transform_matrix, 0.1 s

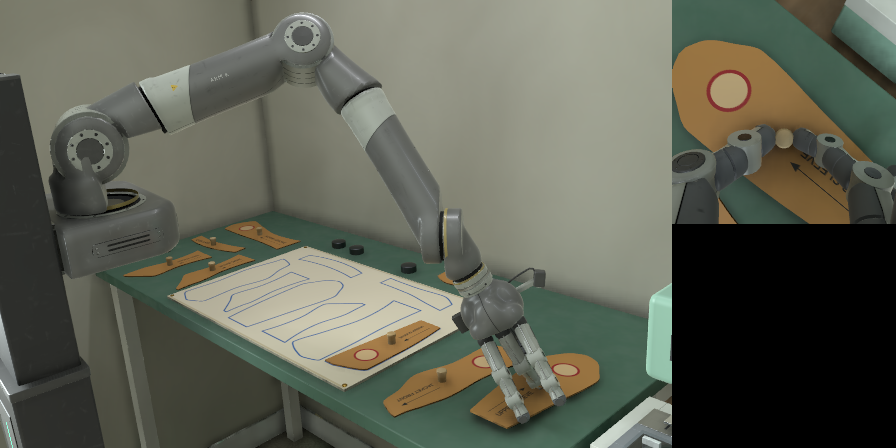R 562 -506 29, 33 -40 -86, -73 -69 4, 13, tips 0 -19 175, 30 110 169, 0 17 177, -30 111 168. Base. Camera -289 -1217 660, 53 79 -31, 81 -58 -8
matrix: 0.605 -0.725 0.329 0.562 -0.607 -0.687 -0.398 -0.506 0.515 0.041 -0.856 0.029; gripper: 0.013; thumb: 0.000 -0.019 0.175; index: 0.030 0.110 0.169; middle: 0.000 0.017 0.177; ring: -0.030 0.111 0.168
base: 0.000 0.000 0.000

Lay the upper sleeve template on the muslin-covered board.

matrix: 0.605 -0.725 0.330 0.569 -0.607 -0.688 -0.398 -0.494 0.515 0.041 -0.856 0.053; gripper: 0.000; thumb: 0.000 -0.015 0.174; index: 0.030 0.104 0.172; middle: 0.000 0.011 0.175; ring: -0.030 0.103 0.173
